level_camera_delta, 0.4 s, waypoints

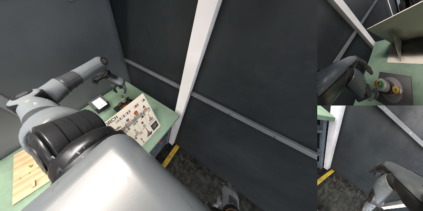R 307 711 -21, 0 100 1, 64 -1 77, 96, tips 17 -13 122, 29 106 123, 6 107 125, -18 107 121. L -280 544 565, -8 100 4, -99 -7 -11, 28, tips 17 -15 124, 26 -75 125, 6 -44 75, -13 -40 67. Base. Head 40 52. Camera 1545, 0 78 62, 100 0 0

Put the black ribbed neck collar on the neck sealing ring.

R499499499500500500500t500500500i500500500m500500500r500500500 L499499498500500500499t500499500i500499500m500500501r500500501 B442500501
